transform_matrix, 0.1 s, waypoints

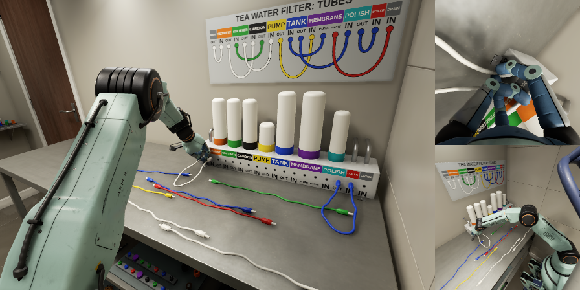R 661 271 49, 59 2 -81, 81 2 59, 30, tips 0 29 103, 9 -18 134, -10 -18 134. Base. Camera -52 -248 430, 80 49 -35, 50 -86 -6
matrix: -0.028 0.807 0.590 0.661 1.000 0.021 0.018 0.271 0.002 0.590 -0.807 0.049; gripper: 0.030; thumb: 0.000 0.029 0.103; index: 0.009 -0.018 0.134; middle: -0.010 -0.018 0.134
base: 0.000 0.000 0.000

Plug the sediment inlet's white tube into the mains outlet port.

matrix: -0.026 0.801 0.598 0.661 1.000 0.019 0.018 0.271 0.003 0.598 -0.801 0.049; gripper: 0.017; thumb: 0.000 0.028 0.102; index: -0.010 -0.002 0.132; middle: 0.010 -0.002 0.132
